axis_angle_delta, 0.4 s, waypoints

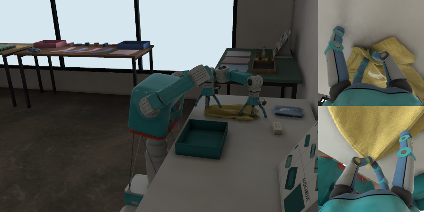R 328 70 57, 0 -1 -100, 3 -100 1, 0, tips 0 -6 123, 80 0 120, 0 8 123, -76 0 122. L 601 82 16, 0 1 -100, 3 -100 -1, 1, tips 0 5 123, 75 0 122, 0 -9 123, -75 0 122. Base. Camera 699 -1791 781, -33 88 -35, 94 34 -4

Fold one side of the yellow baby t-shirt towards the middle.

right position: -0.2 2.3 -1.3; rotation: -0.53 0.38 -0.76 0.1; gripper: 0.0; thumb: 0.0 2.2 -1.6; index: 0.0 0.0 0.0; middle: 0.0 -3.1 -2.4; ring: 0.0 0.0 0.0
left position: 0.0 0.0 0.0; rotation: 0.09 -0.96 -0.25 0.1; gripper: 0.1; thumb: 0.0 -2.3 -1.7; index: 0.1 0.0 0.0; middle: 0.0 3.1 -2.4; ring: 0.0 0.0 0.0
base: 0.0 0.0 0.0
